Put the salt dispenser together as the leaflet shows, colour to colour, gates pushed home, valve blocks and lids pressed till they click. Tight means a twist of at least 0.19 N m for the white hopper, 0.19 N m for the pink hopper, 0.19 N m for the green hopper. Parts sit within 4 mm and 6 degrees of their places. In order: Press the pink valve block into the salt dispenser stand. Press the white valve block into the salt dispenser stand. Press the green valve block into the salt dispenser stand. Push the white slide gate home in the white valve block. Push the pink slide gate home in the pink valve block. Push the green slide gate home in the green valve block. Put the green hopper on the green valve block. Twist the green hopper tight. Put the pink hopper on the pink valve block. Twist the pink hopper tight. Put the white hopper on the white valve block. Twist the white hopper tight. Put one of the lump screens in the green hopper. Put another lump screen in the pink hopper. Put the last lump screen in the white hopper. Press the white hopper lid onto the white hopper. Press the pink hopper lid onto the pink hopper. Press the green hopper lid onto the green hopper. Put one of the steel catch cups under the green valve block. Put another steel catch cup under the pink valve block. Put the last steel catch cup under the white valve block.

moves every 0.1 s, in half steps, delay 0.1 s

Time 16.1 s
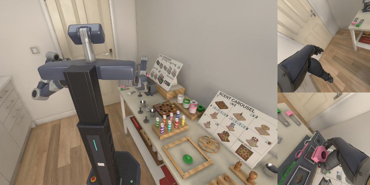C531 R509650606532594513460500592050t515514624i524579625m506579625r490542556l478541551e501641511 L340618534500600500493500400096t515512623i521394624m504394625r487393622l472396602e308628472

hold
R501498498
hold
hold
hold
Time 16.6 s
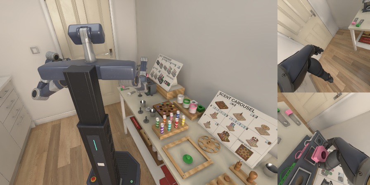C531 R509651606532594514460500592050t515514624i524579625m506579625r490542556l478541551e501642511 L340618534500600500493500400096t515512623i521394624m504394625r487393622l472396602e308628472

R503498495
hold
hold
hold
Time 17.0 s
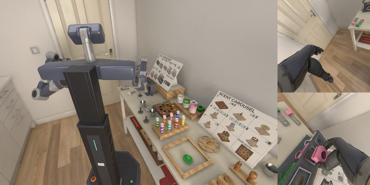C531 R510651606532594514460500592050t515514624i524579625m506579625r490542556l478541551e501642510 L340618534500600500493500400096t515512623i521394624m504394625r487393622l472396602e308628472

R502508500
R502518500499498502500
R500524498t502523496m499489498r500501499
R501524498
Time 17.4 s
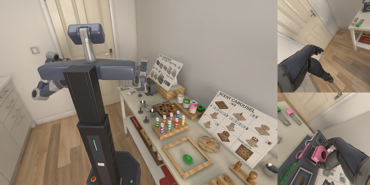C531 R510655606531594514459500591050t515514624i524579625m506579625r490542556l478541551e501643510 L340618534500600500493500400096t515512623i521394624m504394625r487393622l472396602e308628472

R501524498
R501520498
R500516498
R500512498
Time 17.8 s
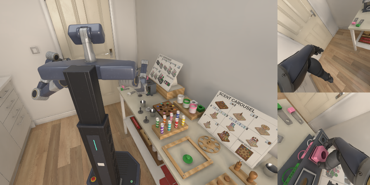C531 R510660606531594514459500591050t515514624i523579625m506579625r490543556l478541551e500644508 L340618534500600500493500400096t515512623i521394624m504394625r487393622l472396602e308628472

R501508498
R501506498
hold
hold
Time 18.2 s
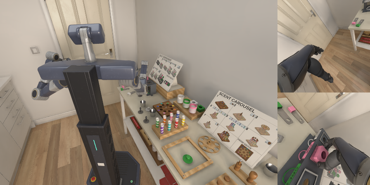C531 R510661606531594514459500591050t515514624i523579625m506579625r490543556l478541551e500645508 L340618534500600500493500400096t515512623i521394624m504394625r487393622l472396602e308628472

R501506498t503534492i499483497m500484496r500500501
R501510498t504542487i499479496m500480494
R501516498t504543487i499478496m500479494
R501522498t504544486i498477495r500500499
R501528498
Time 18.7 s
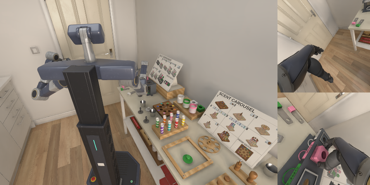C531 R510661606531594515459499591049t515514624i524578625m506579625r490543557l478541551e500645507 L340618534500600500493500400096t515512623i521394624m504394625r487393622l472396602e308628472

R501532498498500500500
R501536498
R503540497
hold
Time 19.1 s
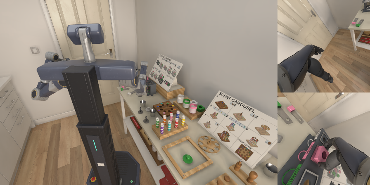C531 R509662606532593516460498591049t513514624i523578625m506578625r490543556l478541551e500646507 L340618534500600500493500400096t515512623i521394624m504394625r487393622l472396602e308628472

hold
hold
R504524499
R504512499
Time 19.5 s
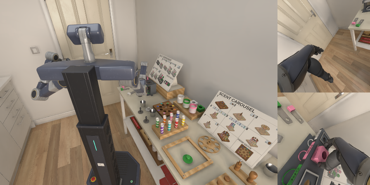C531 R509662606532594516460498591049t513514624i523578625m506579625r490543556l478541551e500646507 L340618534500600500493500400096t515512623i521394624m504394625r487393622l472396602e308628472

R503500497
R503488497
R501488498
R501488498
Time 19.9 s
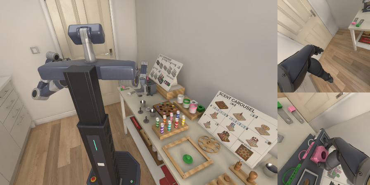C531 R510661606531594514459500591050t515513624i524578625m506578625r490543556l478541551e500645508 L340618535500600500493500400096t515512623i521394624m504394625r487393622l472396602e308628472

hold
Rt503544485m499479493
Rt502534491i498483497m499483495
Rt500512499i499494500m500494499
Rt500499500i500501500m500501500
Rt500498500i500502500m500502500
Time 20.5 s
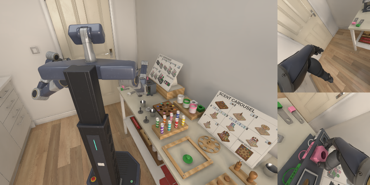C531 R510661606531594514459500591051t515513625i524579626m507579626r490543556l478541551e500645508 L340618534500600500493500400096t515512623i521394624m504394625r487393622l472396602e308628471

Rt500497500i500503500m500503500
Rt500497500i500504500m500504500
Rt500493500i500507500m500507500r500500503l500499501
Rt500496500i500504500m500504500r500499504l500498505
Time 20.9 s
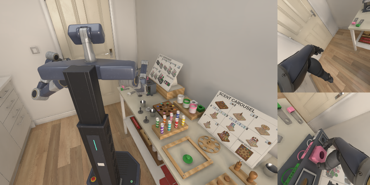C531 R510659606531594515459499591059t515509625i524583626m507583626r490543556l478541551e500645508 L340618534500600500493500400096t515512623i521394624m504394625r487393622l472396602e308628472

R501500496t500499500m500501500r500498507l500499504
R501482496t500502500r500499504
R502466493r499501503l501500502
R511458479r500500502
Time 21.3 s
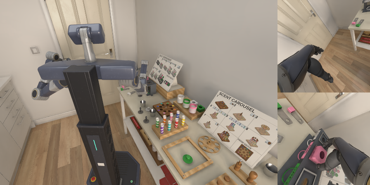C531 R510657606531594514459500591065t515507625i524586626m507586626r490541562l478540555e501644509 L340618534500600500493500400096t515512623i521394624m504394625r487393622l472396602e308628472

R527460458r500500502l500500502
R544476436l500500502
R556494416500500498500r500499501
R560500407r500499501
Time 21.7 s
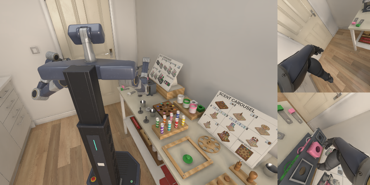C531 R517650596531594515459499591064t515507625i524586626m507586626r490541565l478540558e504648503 L340618534500600500493500400096t515512623i521394624m504394625r487393622l472396602e308628472

R562500407r500499501l500500501
R562502409500500498500
R562502407
R560502407500500498500l501499501
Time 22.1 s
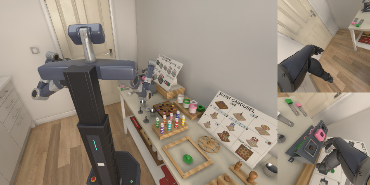C531 R530651576533593515459499591064t515507625i524586626m507586626r490540566l478540559e507654492 L340618534500600500493500400096t515512623i521394624m504394625r487393622l472396602e308628472

R560502407
R562502409
R565502410500502498500
R568502414
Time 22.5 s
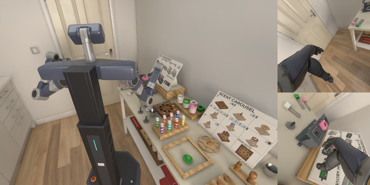C531 R544651556534593516459499591064t515507625i524586626m507586626r490540566l479539560e509658483 L340618534500600500493500400096t515512623i521394624m504394625r487393622l472396602e308628472

R573502420
R582502429500500498500
R587502436
R591502441500500498500
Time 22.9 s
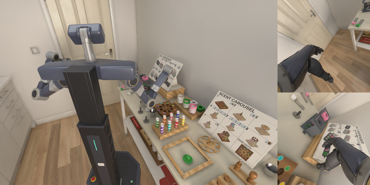C531 R561651539535592516460500592064t515507625i524586626m507586626r490540566l479539560e515657479 L340618534500600500493500400096t515512623i521394624m504394625r487393622l472396602e308628472

R594506444
R594514446501500498500
R590522447
R588530448
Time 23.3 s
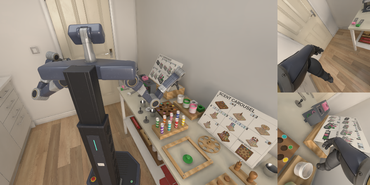C531 R582654527536592517459499591064t515507625i524586626m507586626r490540566l479539560e524652475 L341618534500600500493500400096t515512623i521394624m504394625r487393622l472396602e308628472

R588534448500502498500
R588536448501502496500
R585538451
R577548454
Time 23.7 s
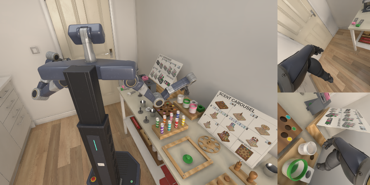C531 R602662516537591517460500592064t515507625i524586626m507586626r490540566l479539560e532646471 L341618534500600500493500400096t515512623i521394624m504394625r487393622l472396602e308628472

R566558459
R546552470
R529536483501500496500
R513516493
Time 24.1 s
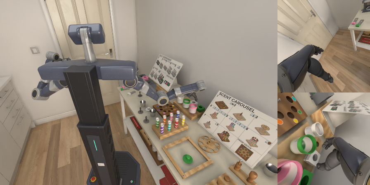C531 R615674509537591517460499592064t515507625i524586626m507586626r490540566l479539560e538641468 L341618534500600500493500400096t515512623i521394624m504394625r487393622l472396602e308628472

R501504498
R498498499
hold
hold
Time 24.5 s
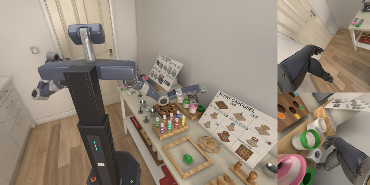C531 R617675509539591517460500592064t515507625i524586626m507586626r490540566l479539560e538641467 L341618534500600500493500400096t515512623i521394624m504394625r487393622l472396602e308628472

hold
hold
R498498500
hold
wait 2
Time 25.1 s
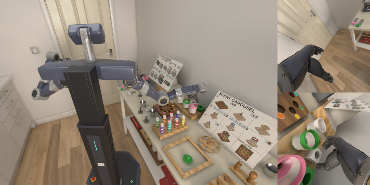C531 R616675509539591517460500592064t515507625i524586626m507586626r490540566l479539560e537641468 L341618534500600500493500400096t515512623i521394624m504394625r487393622l472396602e308628472

R498510499
R497522497500502500500
R499528496
R500528498
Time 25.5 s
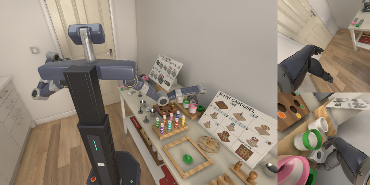C531 R616679509539591517461500592064t515507625i524586626m507586626r490540566l479539560e537642467 L341618534500600500493500400096t515512623i521394624m504394625r487393622l472396602e308628472

R500526498
R500520498
R498510499
R498502499
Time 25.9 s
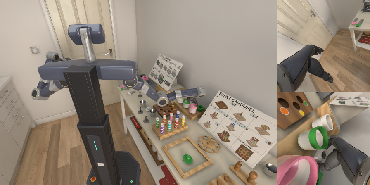C531 R616684509539591517461500592064t515507625i524586626m507586626r490540566l479539560e536643467 L341618534500600500493500400096t515512623i521394624m504394625r487393622l472396602e308628472

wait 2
Rt500504500i500496500m500495500
hold
Ri500495500m500495500
Rt500504500i500495500m500495500
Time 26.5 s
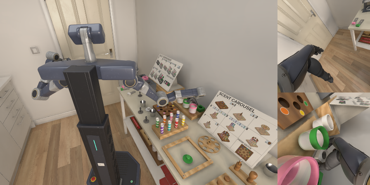C531 R616684509539591517461500592057t515510625i524583626m507582626r490540566l479539560e536643467 L341618534500600500493500400096t515512623i521394624m504394625r487393622l472396602e308628472

Ri500495500m500494500
Rt500499500i500495500m500500499
Rt500504500i499498500m500498499l500500499
Rt500514498i499496499m500494498r500500498l500500498
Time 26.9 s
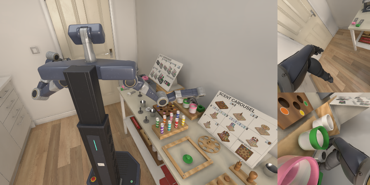C531 R616684509539591517461500592054t515510625i524578626m507579625r490540566l479539560e536643467 L341618534500600500493500400096t515512623i521394624m504394625r487393622l472396602e308628472

Rt501523497i499492499m499490498r500500497l501500497
Rt501522497i499490499m499489498r500500497
R500490498t501523496i499488498m500487497r500500497l501500497
R500474498m500487497r500500497
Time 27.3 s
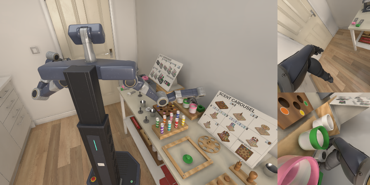C531 R616684509539591517461500592051t516513624i524579626m506578625r490540563l480539557e536643467 L341618534500600500493500400096t515512623i521394624m504394625r487393622l472396602e308628472

R498456499r500500497l500500498
R496444499r500500497l500500498
R489432505
R475418516r500501498l500501498
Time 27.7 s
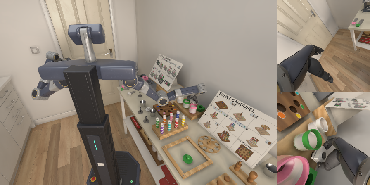C531 R616674509539591517461500592050t516512624i524578625m506578625r491540559l479539554e537642468 L341618534500600500493500400096t515512623i521394624m504394625r487393622l472396602e308628472

R459414526
R444420534
R436428540r499501499l500501499
R431434546
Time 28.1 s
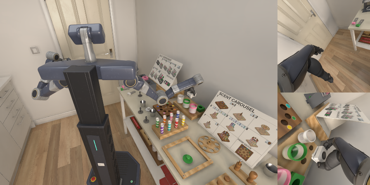C531 R606656516539590517461500592050t516512624i524578625m506578625r491541558l479540552e534644472 L341618534500600500493500400096t515512623i521394624m504394625r487393622l472396602e308628472

R429438546
R427442547r500501499l500501499
R427444548
R425444549
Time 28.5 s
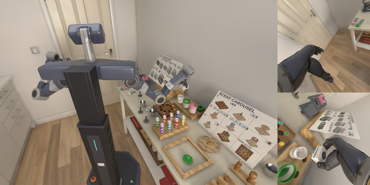C531 R590642526539590517461500592050t516512624i524578625m506578625r490542557l478541551e530645479 L341618534500600500493500400096t515512623i521394624m504394625r487393622l472396602e308628472

R425442549
R427442548e497486530
R423456549
R418478553500498502500
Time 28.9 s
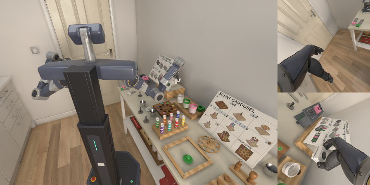C531 R573630537539590517461500592050t516512624i524578625m506578625r490542556l478542551e528643485 L341618534500600500493500400096t515512623i521394624m504394625r487393622l472396602e308628472

R417498555
R415508558
R418512561500500500500
R424512568
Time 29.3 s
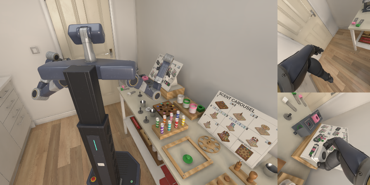C531 R554630550538591517460500592050t516512624i524578625m506578625r490542556l478542551e520647491 L341618534500600500493500400096t515512623i521394624m504394625r487393622l472396602e308628472

R432512574
R437512579
R442512582
R445512585
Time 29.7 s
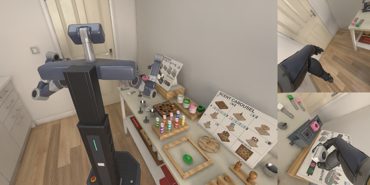C531 R539633568538591516460500592050t516512624i524578625m506578625r490542556l478542551e514647498 L340618534500600500493500400096t515512623i521394624m504394625r487393622l472396602e308628472

R445512585
R445512585
R445512585
R445510585
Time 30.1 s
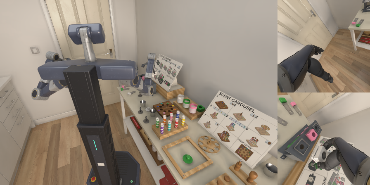C531 R526636587538591516460501592050t516512624i524578625m506578625r490542556l478542551e509643506 L340618534500600500493500400096t515512623i521394624m504394625r487393622l472396602e308628471

R447510585t500523496r500501499
R447512585502498500500
R445514585
R447514585
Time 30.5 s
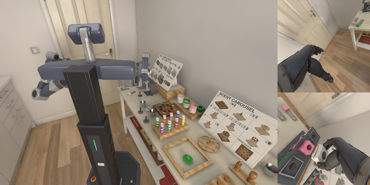C531 R514640607538591516459501591050t515512624i524578625m506578625r490543556l478542551e503635515 L340618534500600500493500400096t515512623i521394624m504394625r487393622l472396602e308628471

R449524580
R453540571
R464544556
R478536536
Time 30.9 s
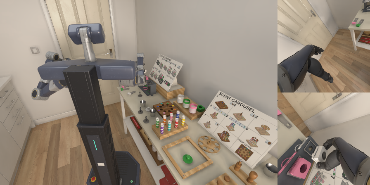C531 R502647624539591516459501591050t515512624i524578625m506578625r490543556l478542551e495627522 L340618534500600500493500400096t515512623i521394624m504394625r487393622l472396602e308628471

R492524516
R499510504
hold
hold
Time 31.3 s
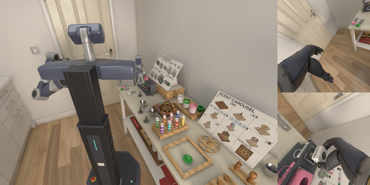C531 R500652628539591517459500591050t515512624i524578625m506578625r490543556l478542551e494626523 L340618534500600500493500400096t515512623i521394624m504394625r487393622l472396602e308628471

hold
R503498497
hold
R505498495
hold
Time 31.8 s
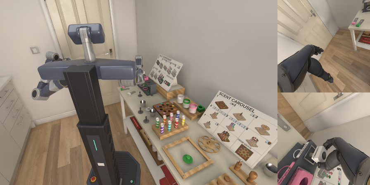C531 R500652628539591517459500591050t515512624i524578625m506578625r490543556l478542551e494626522 L340618534500600500493500400096t515512623i521394624m504394625r487393622l472396602e308628471

hold
hold
R500506498501500498500
R498516500503500497500
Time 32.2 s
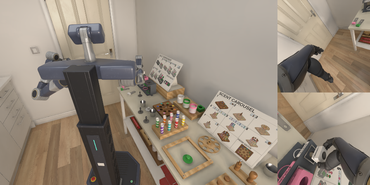C531 R500652628539590517459500591050t515512624i524578625m506578625r490543556l478542551e494627522 L340618534500600500493500400096t515512623i521394624m504394625r487393622l472396602e308628471

R498524500
R500526498
R499524496
R501522496
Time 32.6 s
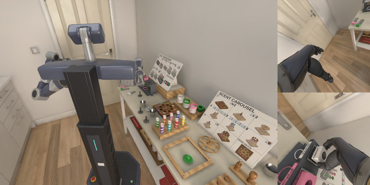C531 R500658628540590518459500591050t515512624i524578625m506578625r490543556l478542551e494629521 L340618534500600500493500400096t515512623i521394624m504394625r487393622l472396602e308628471

R501516498
R501512498
R501510498
R501508498
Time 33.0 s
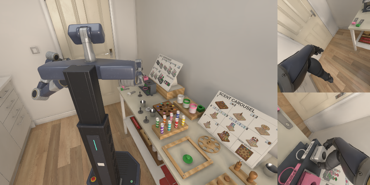C531 R500661628540590518459499591050t515512624i524578625m506578625r490543556l478542551e494631520 L340618534500600500493500400096t515512623i521394624m504394625r487393622l472396602e308628471

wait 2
Rt502523497i500490499
hold
Rt503528495i499488498m499486496
R501506496t505541488i498481496m499479493r500500501
R501512496t505544487i498480496m499478493
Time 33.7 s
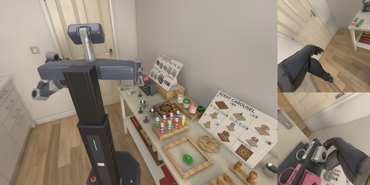C531 R500662628540590519459499591050t514513624i524577625m506577625r490543556l478542551e493631520 L340618534500600500493500400096t515512623i521394624m504394625r487393622l472396602e308628471

R503516497t505545486i498479495m500477492r500501500
R503522497
R503528497
R503534497
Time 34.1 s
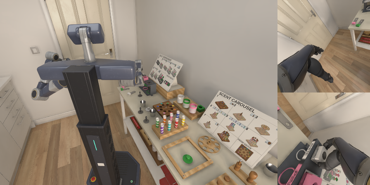C531 R500662628540590520459498591049t513513624i524577625m507577625r490543556l478542551e493631520 L340618534500600500493500400096t515512623i521394624m504394625r487393622l472396602e308628472

R503538497
R503540497t506545486i498479495m499478493
R505538497
hold
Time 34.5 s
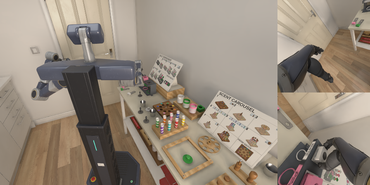C531 R499662628540589520460498592049t512512624i523576625m506577624r490543556l478542551e493631520 L340618534500600500493500400096t515512623i521394624m504394625r487393622l472396602e308628472

hold
R505524497
R505512497
R505500497
R505488497
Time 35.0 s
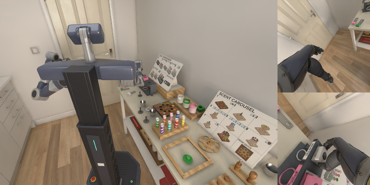C531 R499662628540590518460499591049t513512624i523576625m506577624r490543556l478542551e493630521 L340618534500600500493500400096t515512623i521394624m504394625r487393622l472396602e308628472

R505488497
R503488495
Rt503545486
hold
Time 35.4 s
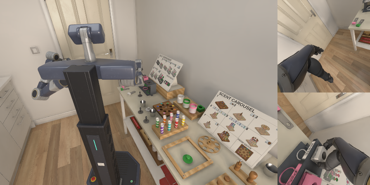C531 R500662628539590518459500591049t514513624i524577625m506577625r490543556l478542551e493631520 L340618535500600500493500400096t515512623i521394624m504394625r487393622l472396602e308628471

Rt502534492i499483497m499483495
Rt500512499i500494499m500494499
Rt500499500i500501500m500501500
Rt500498500i499502500m500502500
R501492498t500497500i499503500m500502500
Rt500496500i500503500m500503500
